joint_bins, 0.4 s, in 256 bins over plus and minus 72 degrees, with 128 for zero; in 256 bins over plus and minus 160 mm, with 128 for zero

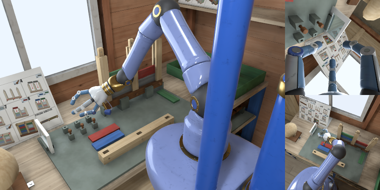R joints 20 51 25 111 -87 -38 15, 577 205 933, 36 80 -48, 9 48 87, 57, tips 0 -37 147, 32 18 147, -31 18 147. Torso joints 581. Base. Camera -272 500 1519, 67 -52 -53, -63 -78 -3

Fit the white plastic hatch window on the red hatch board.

97 139 114 87 84 118 182 101 128 128 128 128 128 128 128 128 128 128 128 128 128
